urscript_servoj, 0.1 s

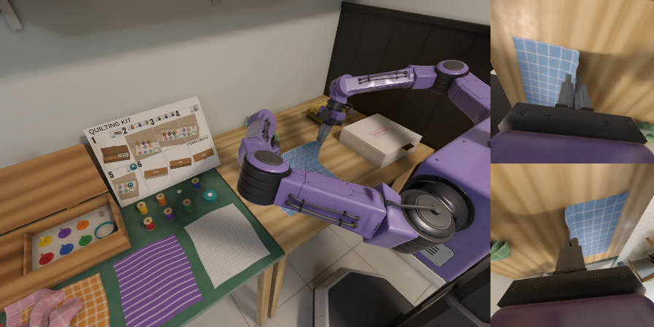R joints 101 31 74 88 -39 -77 -19, 525 -33 126, -9 40 -91, -99 0 10, 2. L joints 107 47 62 92 -41 -89 -26, 522 223 85, -12 -14 -98, 99 0 -12, 6. Torso joints 689. Base. Camera 11 646 717, 63 -39 -67, -54 -84 -2
servoj([1.7614, 0.5403, 1.2957, 1.5334, -0.6754, -1.3367, -0.3233]) # right
rq_move(250) # right
servoj([1.8705, 0.8189, 1.0759, 1.6050, -0.7235, -1.5486, -0.4522]) # left
rq_move(238) # left
set_torso([0.689])
set_base([0.000, 0.000, 0.0000])

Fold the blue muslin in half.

servoj([1.8016, 0.6291, 1.2776, 1.7434, -0.8662, -1.1952, -0.2541]) # right
rq_move(247) # right
servoj([1.9145, 0.9219, 1.0604, 1.7864, -0.8875, -1.4413, -0.4008]) # left
rq_move(245) # left
set_base([0.000, 0.000, 0.0003])
